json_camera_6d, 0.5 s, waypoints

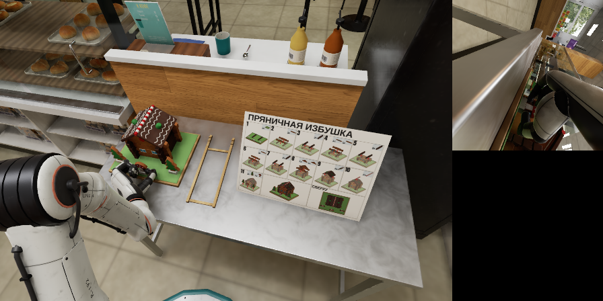R -324 65 985, 24 -57 78, -97 -15 19, 16, tips 24 40 155, 24 92 157, 9 62 103, -14 59 88, -30 55 81. Base. Camera 837, -9 -60 -80
{"arm": {"position": [-0.324, 0.065, 0.985], "rotation": [-0.011, 0.804, 0.594, -0.970, -0.152, 0.187], "gripper": 0.016, "thumb": [0.024, 0.040, 0.155], "index": [0.024, 0.092, 0.157], "middle": [0.009, 0.062, 0.103], "ring": [-0.014, 0.059, 0.088], "little": [-0.030, 0.055, 0.081]}, "base": [0.000, 0.000, 0.000]}

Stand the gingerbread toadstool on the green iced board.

{"arm": {"position": [-0.327, 0.072, 0.979], "rotation": [-0.012, 0.806, 0.592, -0.970, -0.152, 0.188], "gripper": 0.015, "thumb": [0.024, 0.042, 0.155], "index": [0.024, 0.092, 0.157], "middle": [0.009, 0.062, 0.105], "ring": [-0.014, 0.058, 0.093], "little": [-0.030, 0.055, 0.085]}, "base": [0.000, 0.001, 0.000]}
